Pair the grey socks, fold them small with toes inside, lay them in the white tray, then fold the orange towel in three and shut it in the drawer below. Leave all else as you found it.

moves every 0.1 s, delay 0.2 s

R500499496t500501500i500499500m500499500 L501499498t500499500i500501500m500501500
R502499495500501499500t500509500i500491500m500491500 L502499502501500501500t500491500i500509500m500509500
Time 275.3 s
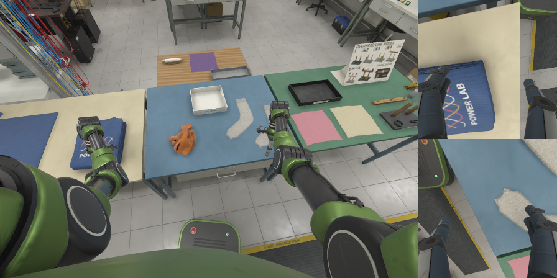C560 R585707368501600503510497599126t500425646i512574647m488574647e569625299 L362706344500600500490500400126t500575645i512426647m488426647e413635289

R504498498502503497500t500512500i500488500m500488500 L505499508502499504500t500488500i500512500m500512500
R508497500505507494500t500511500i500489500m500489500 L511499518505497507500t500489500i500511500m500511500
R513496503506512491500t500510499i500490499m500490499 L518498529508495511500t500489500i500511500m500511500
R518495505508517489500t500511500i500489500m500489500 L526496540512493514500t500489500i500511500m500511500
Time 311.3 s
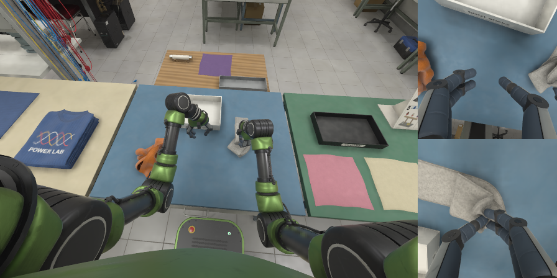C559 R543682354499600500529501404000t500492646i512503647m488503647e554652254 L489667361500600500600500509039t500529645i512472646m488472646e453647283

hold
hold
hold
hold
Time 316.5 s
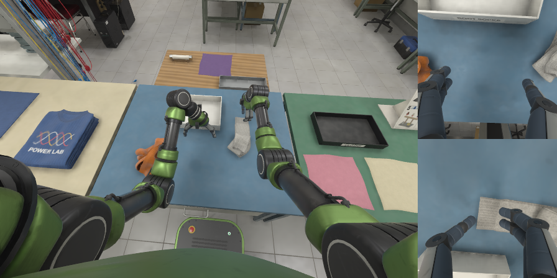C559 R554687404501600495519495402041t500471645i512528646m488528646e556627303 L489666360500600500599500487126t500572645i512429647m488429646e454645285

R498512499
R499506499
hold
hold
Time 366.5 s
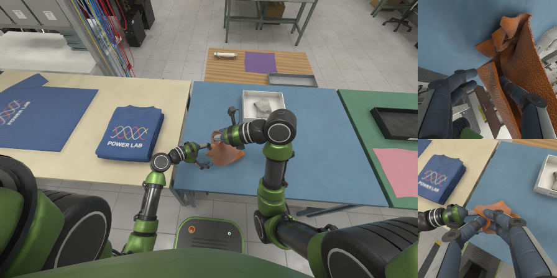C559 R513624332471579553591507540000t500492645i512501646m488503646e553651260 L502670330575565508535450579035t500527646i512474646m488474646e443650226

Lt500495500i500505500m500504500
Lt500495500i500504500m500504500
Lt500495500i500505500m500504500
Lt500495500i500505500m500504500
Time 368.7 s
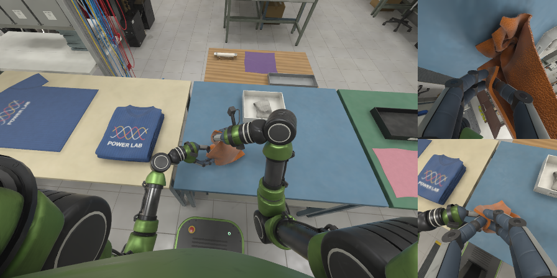C559 R513624332471579553591507540000t500492645i512501646m488503646e553651260 L502670330575565508535450579000t500509646i512494647m488494647e443650226

Lt500468479
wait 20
R504499501499503501500 L497494502501499503500
R508499503497506503500 L493488505502498507500
R515498507495512506500 L487478511503498513500
R520498511492517508500 L483470516504497517500
R524497514490521510500 L479463521505497521500
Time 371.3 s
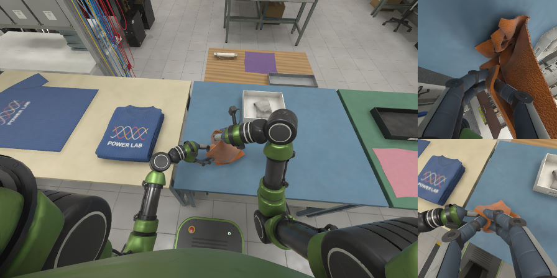C559 R514624333471580553593509536000t500492645i512501646m488503646e553651260 L501667331572569510537450579000t500508646i512494647m488494647e443650228

R526496516489522511500 L478459523506496523500
R524492520490523511500 L480454527506496524500
R521489524490524511500 L484449530506496524500
R516484529490524510500 L489444534507497524500
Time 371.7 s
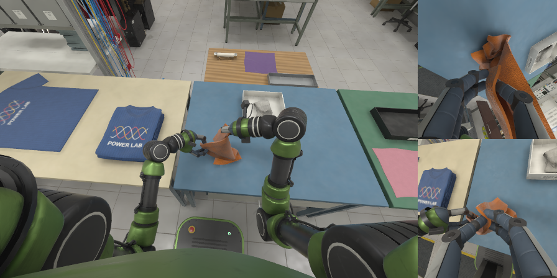C559 R523623338474583550596524511000t500492645i512502646m488503646e555650262 L493655339552584517546456577000t500508646i512494647m488494647e444653240

R513481533490524510500 L492441537508498524500
R511478536491524509500 L494439539507497523500
R510477536491524509500 L495438541506495523500
R508473538492524509500 L497438541505494522500
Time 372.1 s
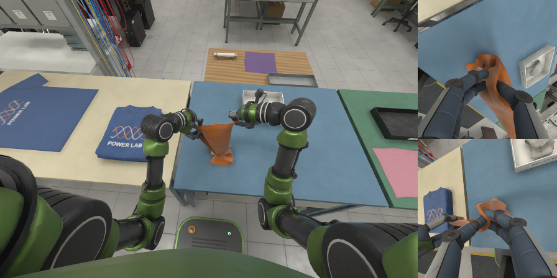C559 R528618349477586546591535480000t500492645i512502646m488503646e556647273 L489637351526593526555464575000t500508646i512494647m488495647e451651268

R507469539493523509500 L498439542506495521500
R506463542494522508500 L500440543507496520500
R505460543495521507500 L501442545508497520500
R504457545496521507500 L501442546508497519500
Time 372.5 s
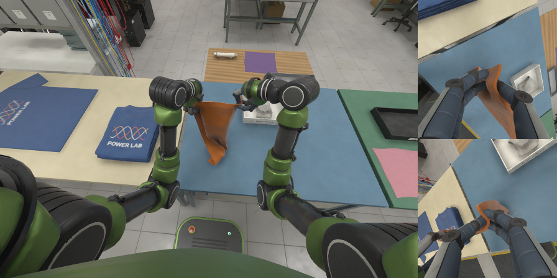C559 R531609362480588543577541452000t500492645i512502646m488503646e556639287 L487616366499594533558473577000t500508646i512494647m488495647e463640294

R504457546497519506500 L502444547508497517500
R504456549498516505500 L502447549507498514500
R505457551500512504500 L502450552507499510500
R506460554502507502500 L501456555506500506500
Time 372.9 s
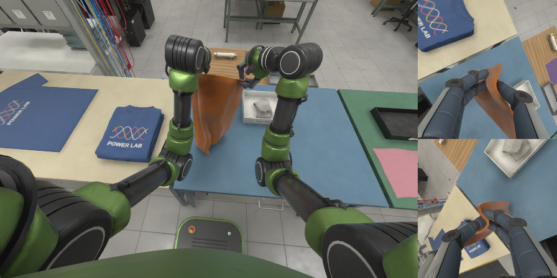C559 R533594378483589542560543433000t500492645i512502646m488503646e554626304 L487596383478588541560480577000t500508645i512494647m488495647e473624311

R507465555504503501500 L501462557506500502500
R507473555505501500500 L502473556
R506482553 L503483554504501500500
R506491550 L503492550
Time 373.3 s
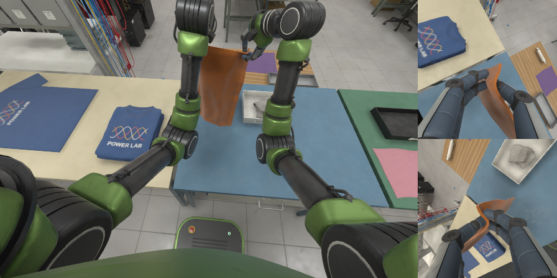C559 R536581398484588545553546428000t500493645i512502646m488503646e554612316 L488581402471584546561479576000t500508645i512494647m488495647e476609322

R505496545503500499500 L504497545503501499500
R504499536 L503499536
R502500525 L502500525
R501500513 L500501513
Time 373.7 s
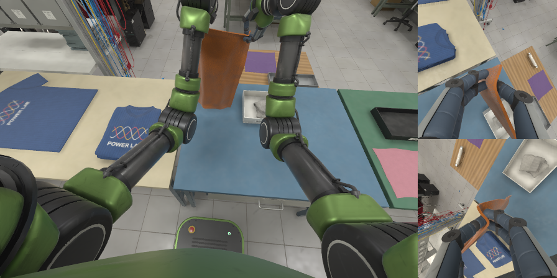C559 R538578415485587547553547430000t500493645i512502646m488503646e555603321 L489578420471583548562478575000t500508645i512494647m488495647e475600328

L500500504
hold
hold
hold
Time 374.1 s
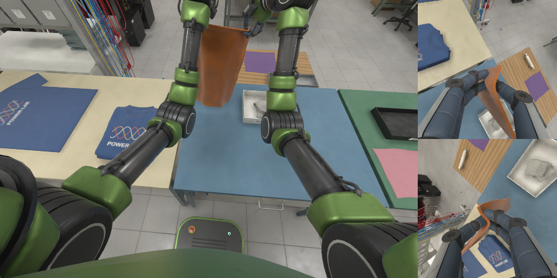C559 R538578420485586548553548430000t500493645i512502646m488503646e555601322 L489578425472582549562477575000t500508645i512494647m488495647e475599329

hold
hold
hold
hold
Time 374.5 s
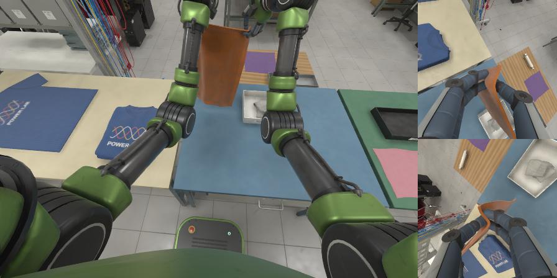C559 R538578420485586548553548430000t500493645i512502646m488503646e555601322 L490578425472582549562476575000t500508645i512494647m488495647e475599329

hold
hold
hold
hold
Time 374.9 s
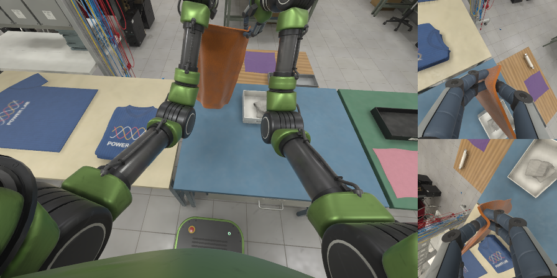C559 R538578420485586548553548430000t500493645i512502646m488503646e555601322 L490578425472582549562476575000t500508645i512494647m488495647e475599329

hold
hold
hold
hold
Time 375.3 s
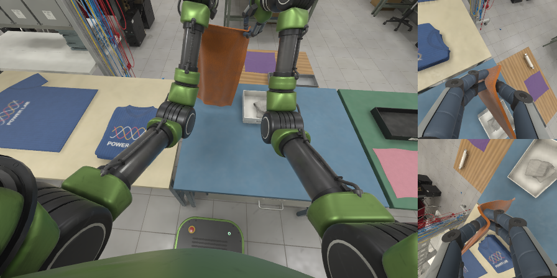C559 R538578420485586548553548430000t500493645i512502646m488503646e555601322 L490578425472582549562476575000t500508645i512494647m488495647e475599329

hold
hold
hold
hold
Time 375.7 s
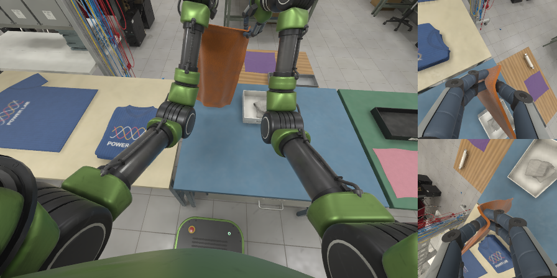C559 R538578420485586548553548430000t500493645i512502646m488503646e555601322 L490578425472582549562476575000t500508645i512494647m488495647e475599329

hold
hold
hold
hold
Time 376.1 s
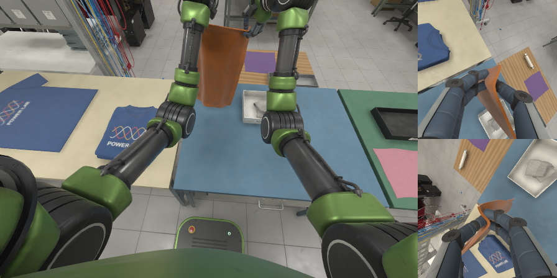C559 R538578420485586548553548430000t500493645i512502646m488503646e555601322 L490578425472582549562476575000t500508645i512494647m488495647e475599329

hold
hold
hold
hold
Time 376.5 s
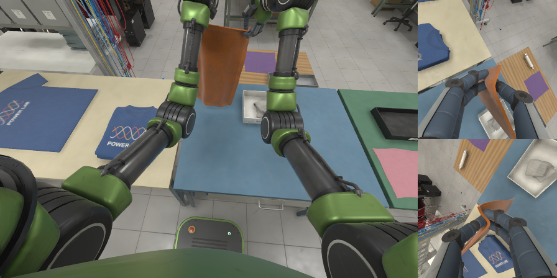C559 R538578420485586548553548430000t500493645i512502646m488503646e555601322 L490578425472582549562476575000t500508645i512494647m488495647e475599329

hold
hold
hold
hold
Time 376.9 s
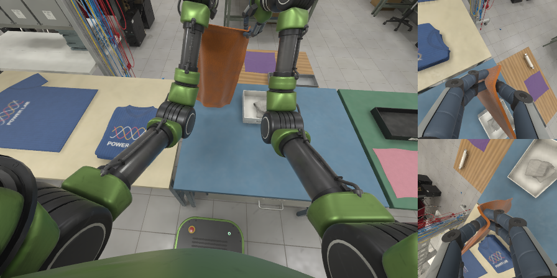C559 R538578420485586548553548430000t500493645i512502646m488503646e555601322 L490578425472582549562476575000t500508645i512494647m488495647e475599329

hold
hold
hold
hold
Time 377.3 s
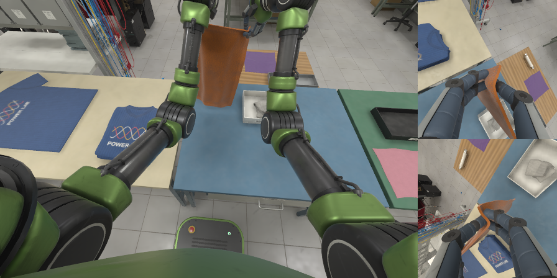C559 R538578420485586548553548430000t500493645i512502646m488503646e555601322 L490578425472582549562476575000t500508645i512494647m488495647e475599329

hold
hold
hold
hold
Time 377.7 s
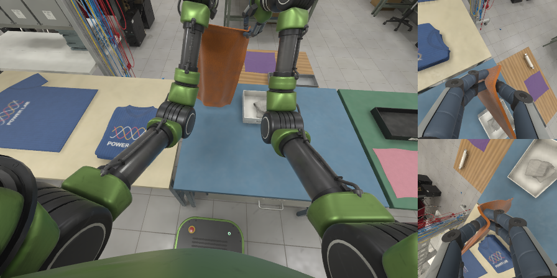C559 R538578420485586548553548430000t500493645i512502646m488503646e555601322 L490578425472582549562476575000t500508645i512494647m488495647e475599329

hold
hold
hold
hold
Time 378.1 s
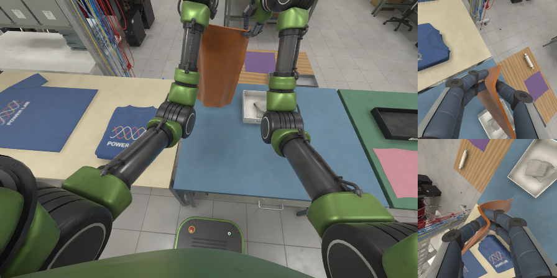C559 R538578420485586548553548430000t500493645i512502646m488503646e555601322 L490578425472582549562476575000t500508645i512494647m488495647e475599329

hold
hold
R500504497 L500506498
R499509495499501501500 L499515495
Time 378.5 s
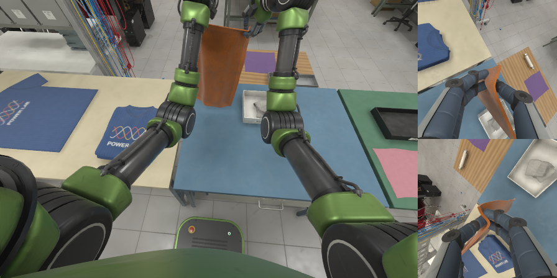C559 R538578420485586548553548430000t500493645i512502646m488503646e555601322 L490578425472582549562476575000t500508645i512494647m488495647e475599329

R498520487498500501500 L499529487498500500500
R497528478496500501500 L498538477496499501500
R496537466494499500500 L497544466494499501500
R496541458493500500500 L496545458493499501500
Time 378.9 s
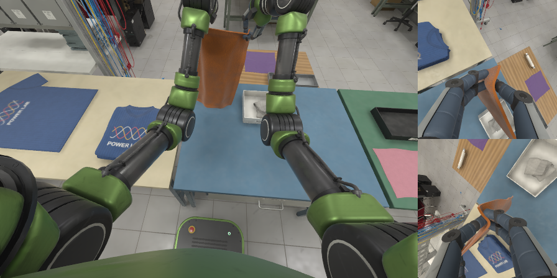C559 R538582418485587547553547430000t500493645i512502646m488503646e555606319 L489584423472583548562477575000t500508645i512494647m488495647e474606325

R496544453492499500500 L495545453492500500500
R496545451493500500500 L495545452492500500500
R495545451493499500500 L495544453492501500500
R495545451494500499500 L495544453493502500500
